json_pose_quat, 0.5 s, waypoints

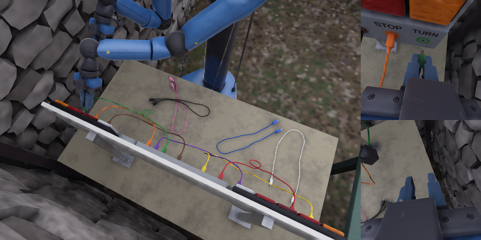R 466 -301 296, 67 0 -74, 0 -100 0, 26. L 677 -173 271, 68 12 -73, 18 -98 0, 12. Base. Camera 743 393 1042, -27 -26 -93, -59 81 -5
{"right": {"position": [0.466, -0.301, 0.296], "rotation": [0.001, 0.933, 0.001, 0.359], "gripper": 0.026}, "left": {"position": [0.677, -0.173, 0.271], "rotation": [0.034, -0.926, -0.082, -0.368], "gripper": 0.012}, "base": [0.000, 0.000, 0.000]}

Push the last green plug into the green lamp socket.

{"left": {"gripper": 0.000}}
